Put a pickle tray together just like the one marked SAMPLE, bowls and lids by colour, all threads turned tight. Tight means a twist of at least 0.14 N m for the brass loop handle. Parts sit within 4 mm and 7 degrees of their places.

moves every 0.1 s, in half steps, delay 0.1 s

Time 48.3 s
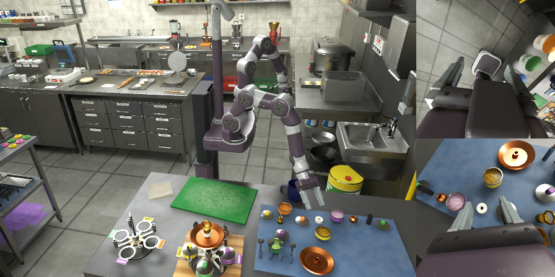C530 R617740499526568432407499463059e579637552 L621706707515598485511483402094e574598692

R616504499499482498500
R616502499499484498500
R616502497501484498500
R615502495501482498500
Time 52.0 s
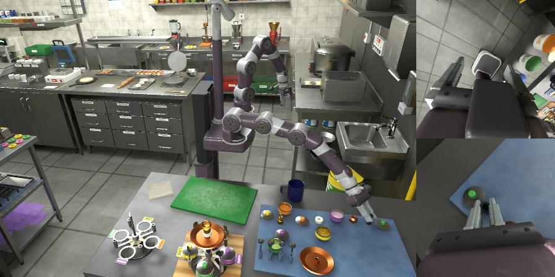C530 R672753490543568440419500442018e597671548 L621707707515598485511483402094e574597692

hold
hold
hold
R496496501
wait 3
R498486501
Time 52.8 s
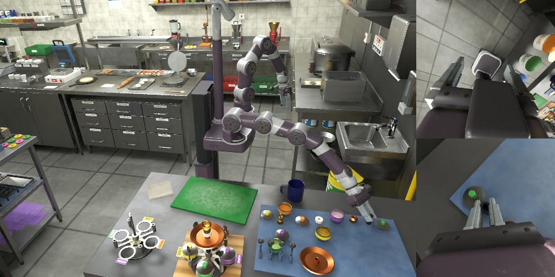C530 R672752490543568440419500442018e597671548 L621707707515598485511483402094e574597692

R496472501
R485462500502502499500
R470456498502504501500
R446452495501508502500
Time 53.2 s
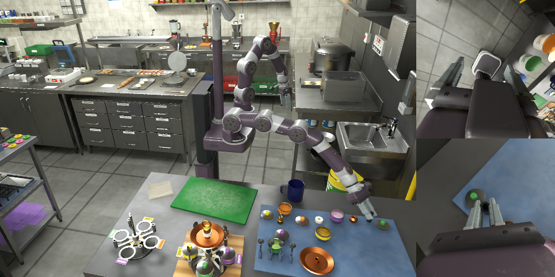C530 R671747490543568440418501442018e596662547 L621707707515598485511483402094e574597692

R421454492501514502500
R401460490501518502500
R390464487501518502500
R388468488501518502500
